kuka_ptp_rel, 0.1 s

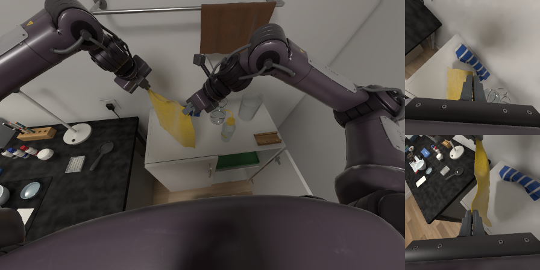R joints 78 43 -63 119 -69 0 115, 456 9 690, 20 63 -75, 77 -58 -27, 2. L joints 97 44 -82 99 -79 -15 5, 607 164 689, 52 -8 -85, 56 -72 41, 2. Torso joints 793. Base. Camera 126 -7 1041, 53 -6 -84, -11 -99 0

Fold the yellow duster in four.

R: PTP_REL {A1 -0.32, A2 -0.43, A3 -0.02, A4 0.61, A5 -0.21, A6 -0.79, A7 3.29}
R: GRIP(0.3)
L: PTP_REL {A1 1.66, A2 -1.17, A3 -2.53, A4 -0.58, A5 0.89, A6 1.17, A7 -1.88}
L: GRIP(0.0)
SET_torso({t1 0.8})
